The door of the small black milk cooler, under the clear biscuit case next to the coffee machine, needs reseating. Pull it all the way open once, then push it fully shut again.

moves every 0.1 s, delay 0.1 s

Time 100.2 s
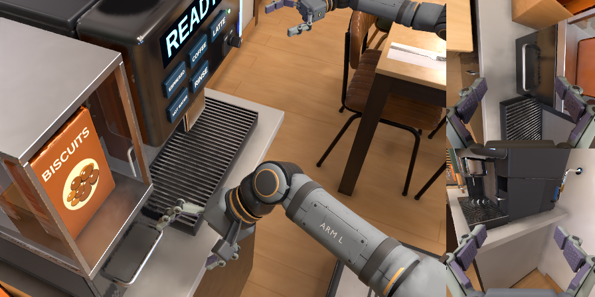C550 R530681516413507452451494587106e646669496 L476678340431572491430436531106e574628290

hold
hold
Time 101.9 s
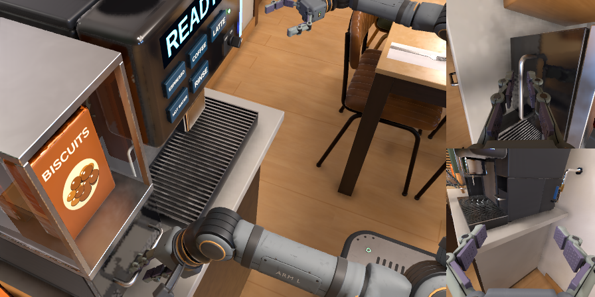C550 R530681516413507452451494587106e646669496 L456696337435576509429436530022e571654307

L495506501500500500486
L498503500
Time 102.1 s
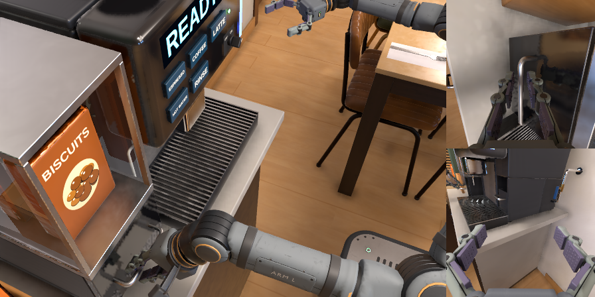C550 R530681516413507452451494587106e646669496 L454698337435576509429436530022e570656310

L499501501500500500500
hold
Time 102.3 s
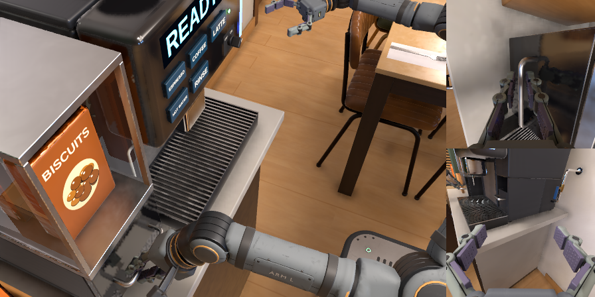C550 R530681516413507452451494587106e646669496 L453698337435576509429436530013e569657311

hold
hold
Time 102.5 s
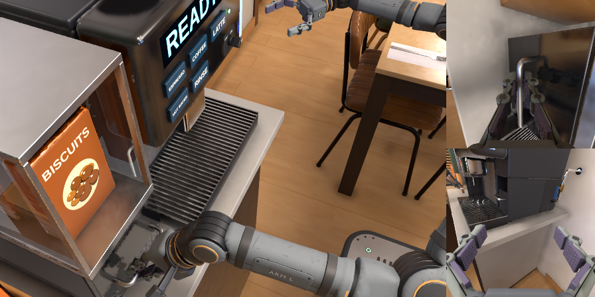C550 R530681516413507452451494587106e646669496 L453698337435576510430436530009e569657312

hold
L506500499501497499500
L512500499502493498500
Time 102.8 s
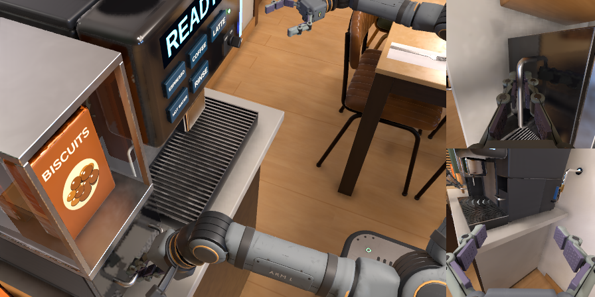C550 R530681516413507452451494587106e646669496 L453698337435575510430436531009e569657312

L521500499504488495500
L529500499507484493500
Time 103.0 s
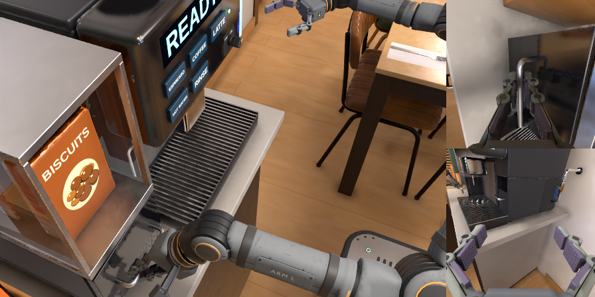C550 R530681516413507452451494587106e646669496 L454698337435576507428436527009e570657311

L535500502510481492500
L535500504511479492500
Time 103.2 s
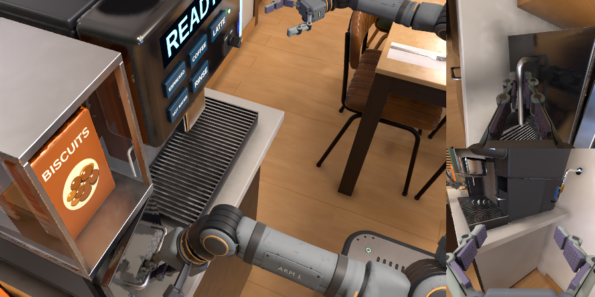C550 R530680516413507452451494587106e646669496 L460698337438578504424438518009e572656309

L535500508512478492500
L534500511513477493500
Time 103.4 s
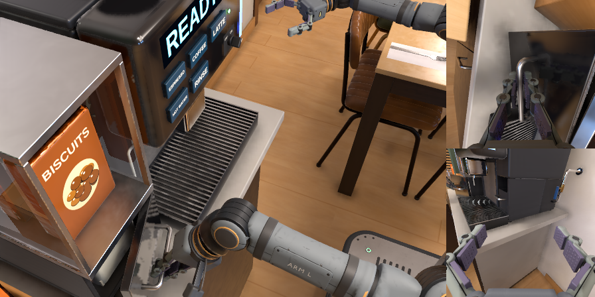C550 R530680516413507452451494587106e646669496 L466698338440580501420440504009e574655306

L534499514514477495500
L532499517514477496500
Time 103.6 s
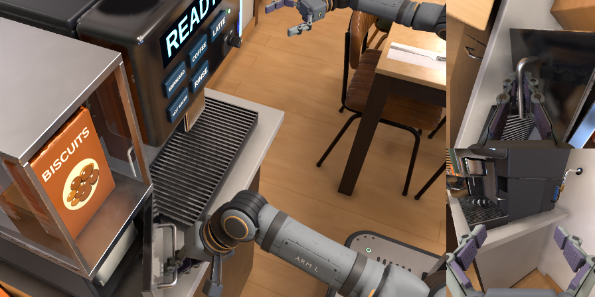C550 R530681516413507452451494587106e646669496 L470698339443582499418443493009e576654304

L531499520515477497500
L529499523515477498500
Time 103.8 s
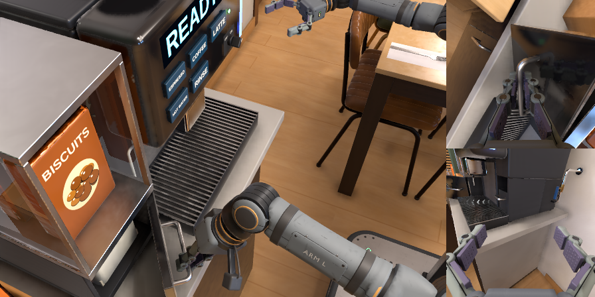C550 R530681516413507452451494587106e646669496 L477699342446584497420447473009e578653302

L526498526515477500500
L524498528515476502500
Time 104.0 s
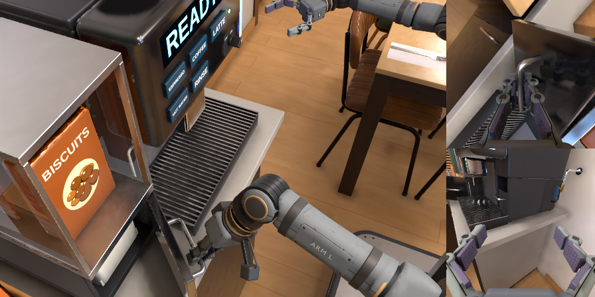C550 R530681516413507452451494587106e646669496 L481699345446584497423449462009e579654302

L521498530514476503500
L519498532514476505500
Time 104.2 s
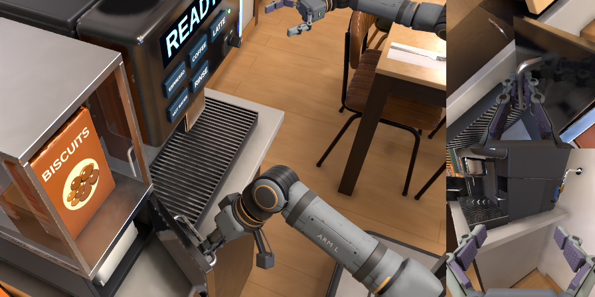C550 R530681516413507452451494587106e646669496 L486699351446584496432454444009e581658304

L516497534514476506500
L513497534513476507500
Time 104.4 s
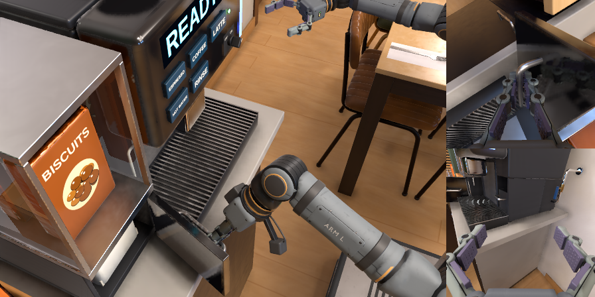C550 R530681516413507452451494587106e646669496 L490699356445583494442457431009e584664309

L509497533512477507500
L506496530510480508500
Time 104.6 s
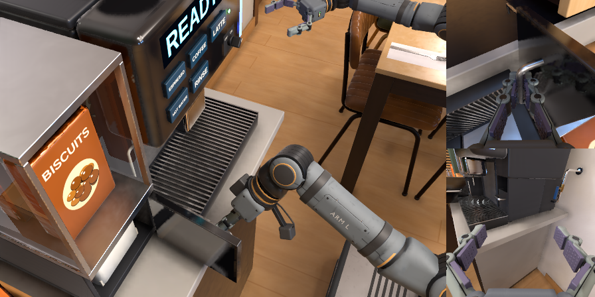C550 R530681516413507452451494587106e646669496 L491699361443582493451459423009e588671318

L504496526508483507500
L502496521506487506500
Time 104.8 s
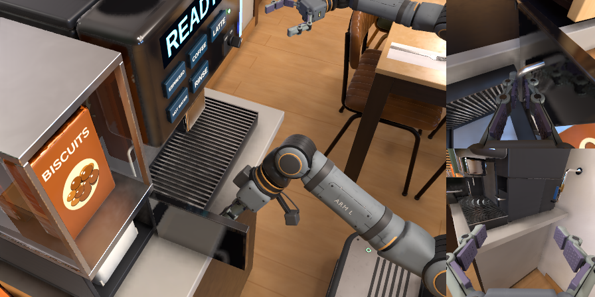C550 R530681516413507452451494587106e646669496 L493699367440580489466463413009e592677329

L501495515504490504500
L500495509502493503500
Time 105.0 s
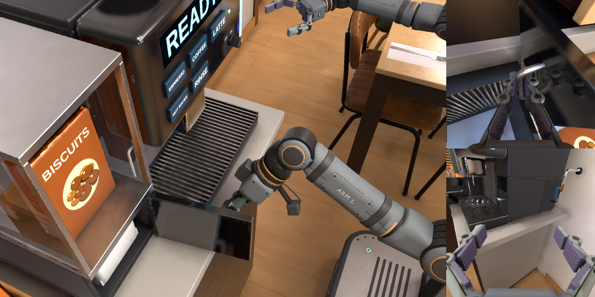C550 R530681516413507452451494587106e646669496 L493699371439578487474465410009e595680338

L500495506
L500495505501499502500
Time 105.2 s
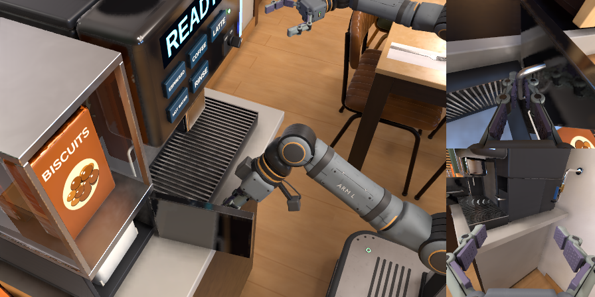C550 R530680515413507452451494587106e646669496 L493699371439578485478465409010e596681343

hold
hold
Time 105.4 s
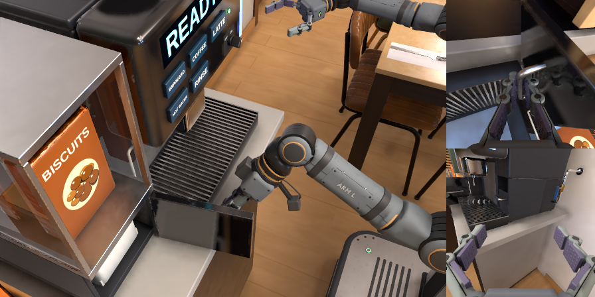C550 R530680515413507452451494587106e646669496 L493699371439578485479465409009e596681344

R501500501
L500495504
L500495500500503500500
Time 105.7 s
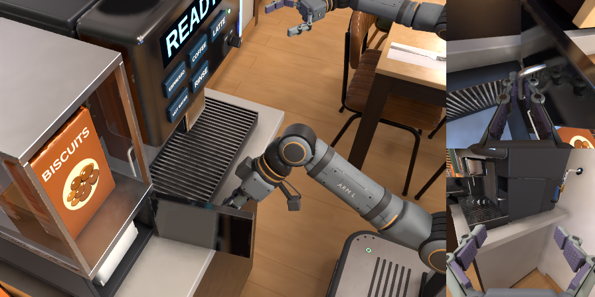C550 R530680515413507452451494587106e646669496 L493699371439578485479465409009e596681344

L500495495499507499500
L499495485496513497500
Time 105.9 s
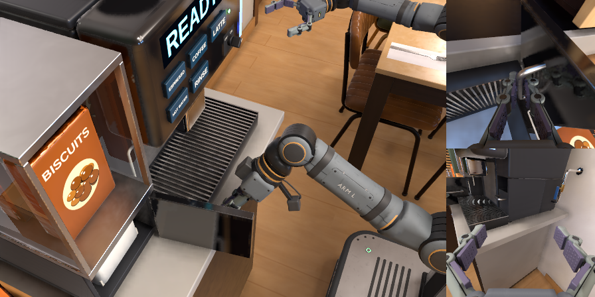C550 R530680515413507452451494587106e646669496 L493699371439578485478465409009e596681343

R502499500 L497495475493518495500
L494495468491523493500
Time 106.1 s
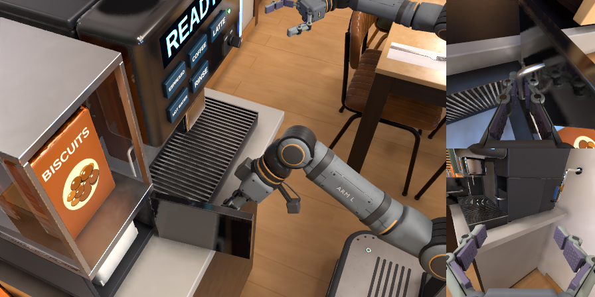C550 R530681516413507452451494587106e646669496 L493699370440579488472464411009e594680337

L490496465490525493500
L487496465488525494500
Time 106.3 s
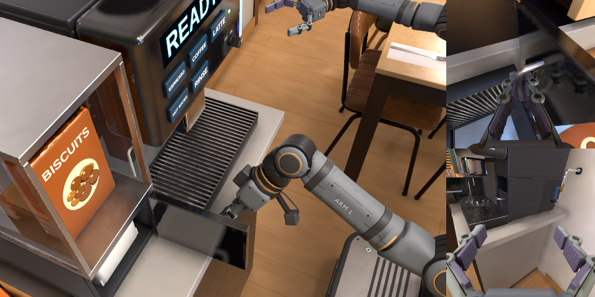C550 R530681516413507452451494587106e646669496 L492699365442581491459462417009e590675325

L484497467487525495500
L481497469487524496500
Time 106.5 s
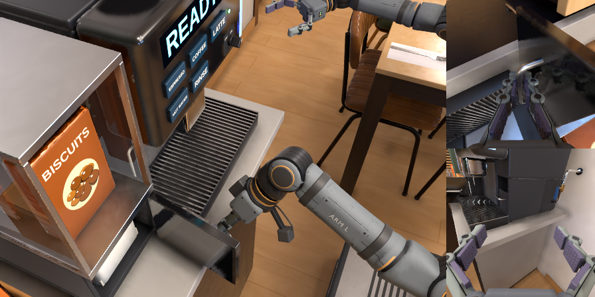C550 R530680516413507452451494587106e646669496 L491699360444582494448460424009e586668314

L478498470487524497500
L475498472487524499500
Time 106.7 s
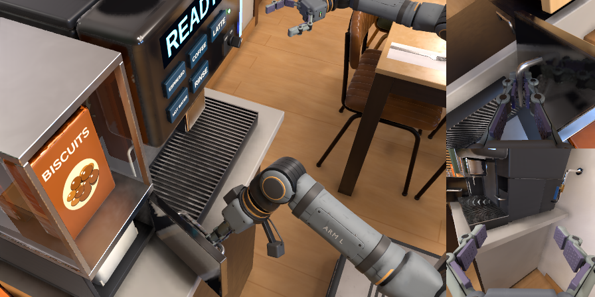C550 R530680516413507452451494587106e646669496 L487699353446584496434455440009e583661307

R500499500 L473499475486524500500
L471499478486523502500
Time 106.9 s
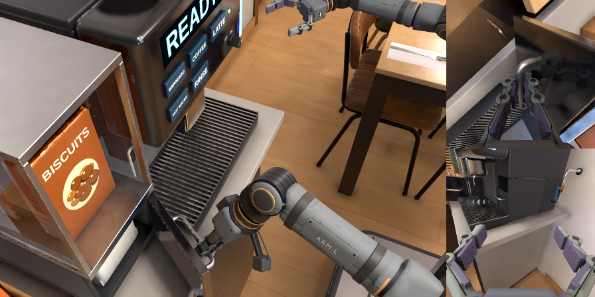C550 R530681516413507452451494587106e646669496 L483698348447585498425452454009e580655303

L470499480486522503500
L468499483487522505500
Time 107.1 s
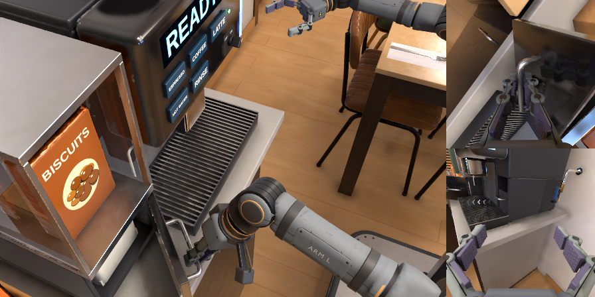C550 R530680516413507452451494587106e646669496 L480698345447585499421450465009e578653302

L467499486487522506500
L466499489488521507500
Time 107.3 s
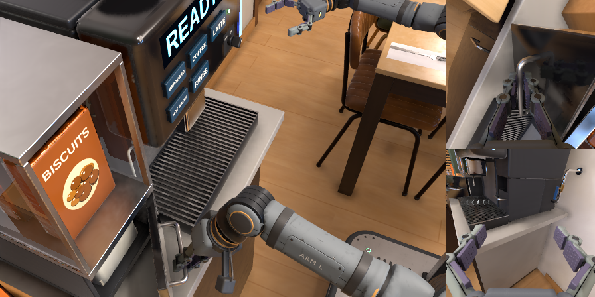C550 R530681516413507452451494587106e646669496 L473699340445584500417446485009e576653303

L466499492489520507500
L468499495490518508500
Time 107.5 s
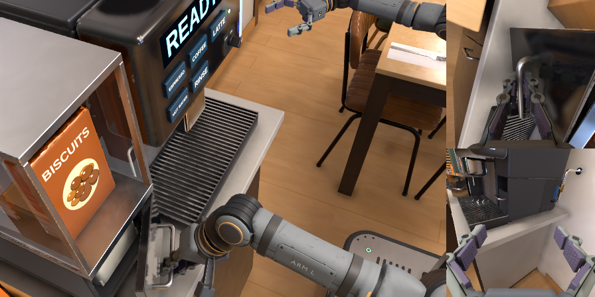C550 R530681516413507452451494587106e646669496 L467699338443582503418443501009e574654305

L472498498492516508500
R501499500 L477498500494513507500
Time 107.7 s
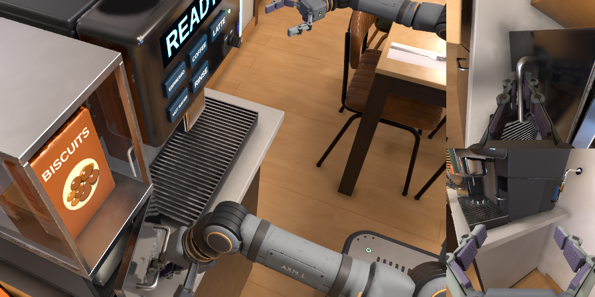C550 R530681516413507452451494587106e646669496 L461699337440580505421440515009e572656308

L482498500495510506500
L487498500497507505500
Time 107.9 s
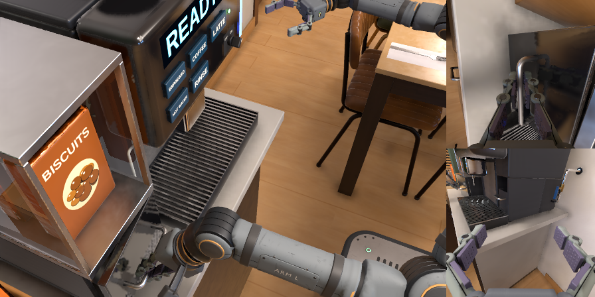C550 R530681516413507452451494587106e646669496 L456699337438578508426438525009e570656310

L492498500498505503500
hold
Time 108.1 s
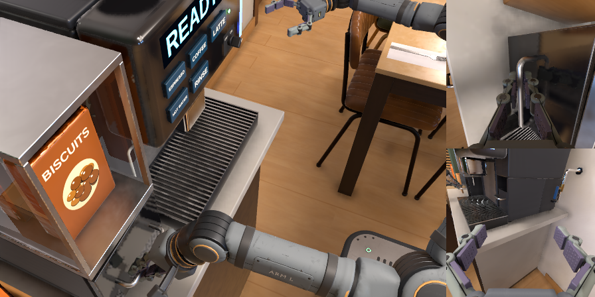C550 R530681516413507452451494587106e646669496 L453699338436576510429436531010e569657312

hold
hold
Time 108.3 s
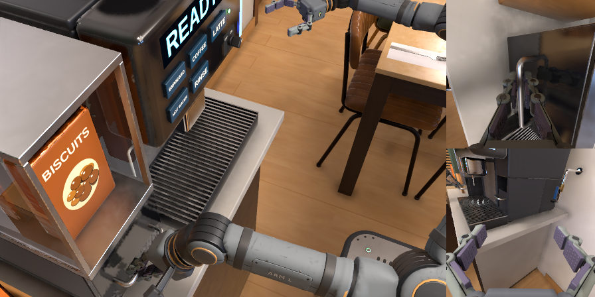C550 R530681516413507452451494587106e646669496 L453699338436576511430436533009e569657312

hold
L501498498500498501513
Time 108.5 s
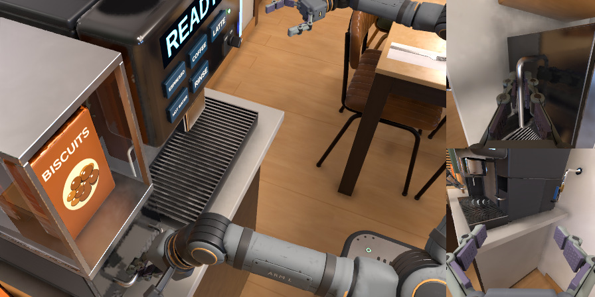C550 R530681516413507452451494587106e646669496 L453699338436576511430436533009e569657312

L503498498500497501500
L505495498
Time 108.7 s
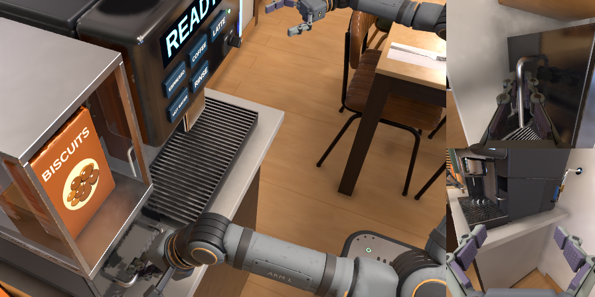C550 R530681516413507452451494587106e646669496 L453699338436576511430436532009e569657312

L510491498
L515484497
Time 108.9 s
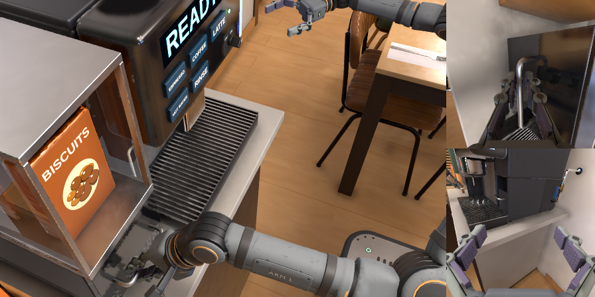C550 R530681516413507452451494587106e646669496 L453698337435575510430436531020e569657312

L520478497
L523477499
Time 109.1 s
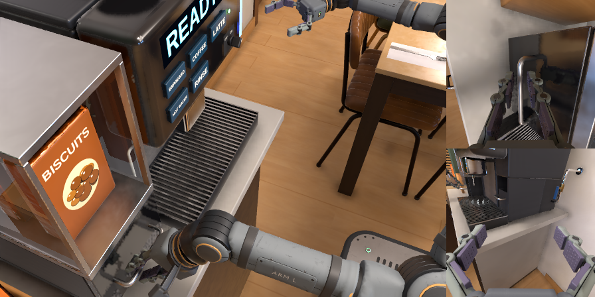C550 R530681516413507452451494587106e646669496 L455696337435575509430435531022e571655309

L526480503
L530485508
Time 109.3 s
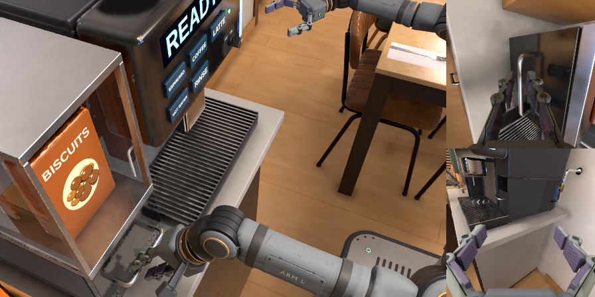C550 R530681516413507452451494587106e646669496 L457693337434575509430435531022e572651303

L536488514501500499540
L544491522500500499540
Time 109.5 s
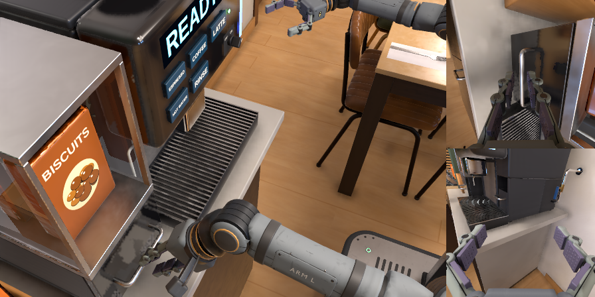C550 R530681516413507452451494587106e646669496 L463689338434575509430435531022e574645298

L551494528500500499540
L555498533500500499540
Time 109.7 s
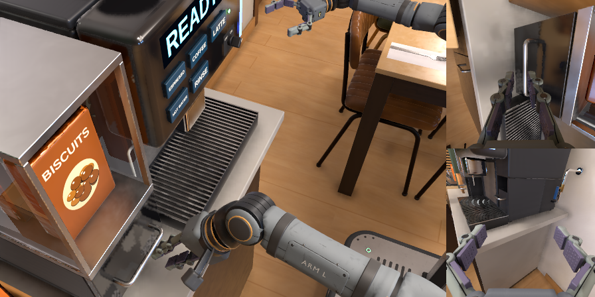C550 R530681516413507452451494587106e646669496 L470688341434575509430435530025e576637292

R501499500 L555500534501500499540e481423493
L547502530501500499540e483444499
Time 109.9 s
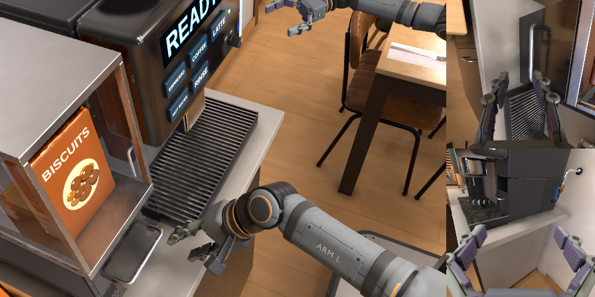C550 R530680516413507452451494587106e646669496 L478687347434575508430435531048e575627289

L536502523501501499540e491475501
L522502513501501498531e501503499
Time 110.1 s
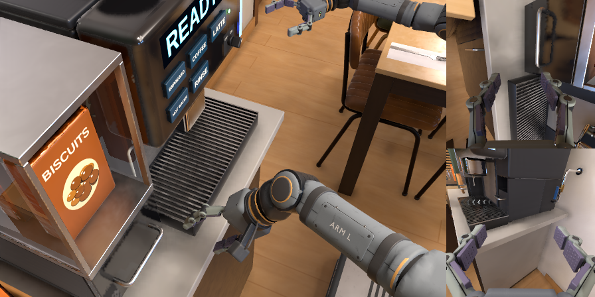C550 R530680516413507452451494587106e646669496 L487687352434574509431435530075e572615288

Le503506499
L504499499500500499500
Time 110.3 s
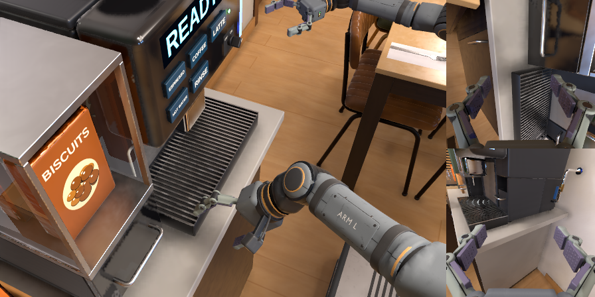C550 R530681516413507452451494587106e646669496 L491688355434575509430435530096e572615288

Le500500500
hold
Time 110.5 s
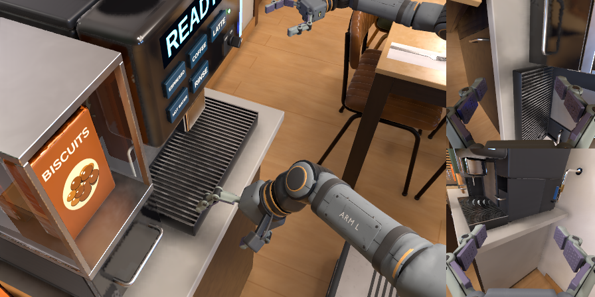C550 R530680516413507452451494587106e646668496 L492688356435575510430436530106e573616288

hold
hold
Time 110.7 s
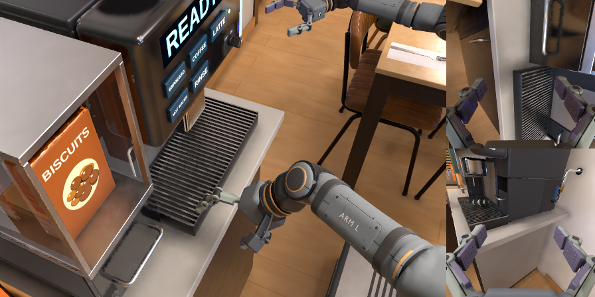C550 R530681516413507452451494587106e646669496 L492688356435575509430436530106e572616288

hold
hold
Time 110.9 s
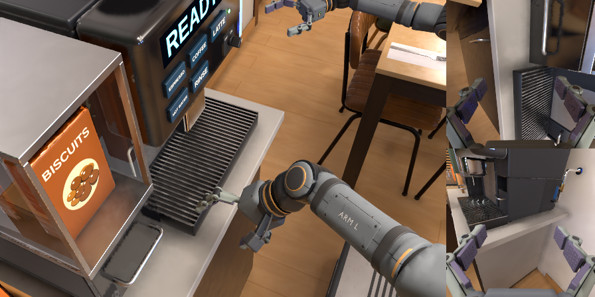C550 R530681516413507452451494587106e646669496 L492688356435575509430436530106e572616288

hold
hold
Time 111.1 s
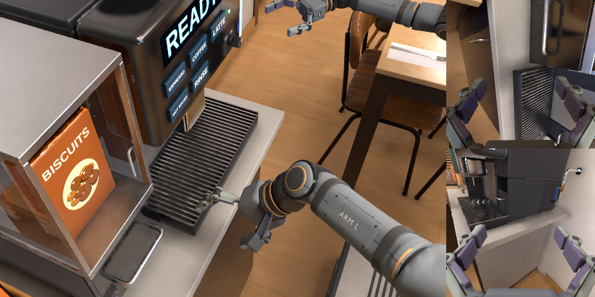C550 R530681516413507452451494587106e646669496 L492688356435575509430436530106e572616288

hold
hold
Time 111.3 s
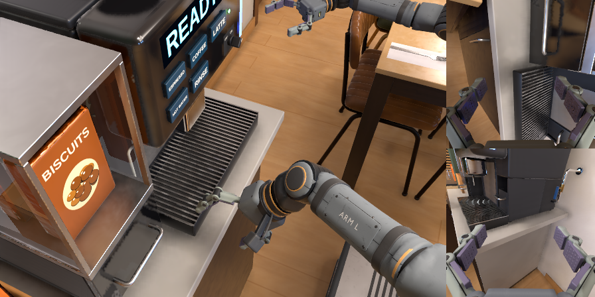C550 R530681516413507452451494587106e646669496 L492688356435576509430436530106e572616288

hold
hold
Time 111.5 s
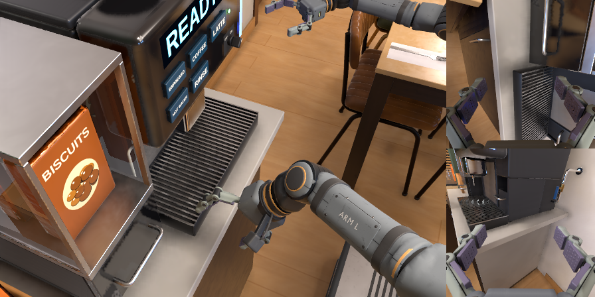C550 R530681516413507452451494587106e646669496 L492688356435576509430436530106e572616288

done
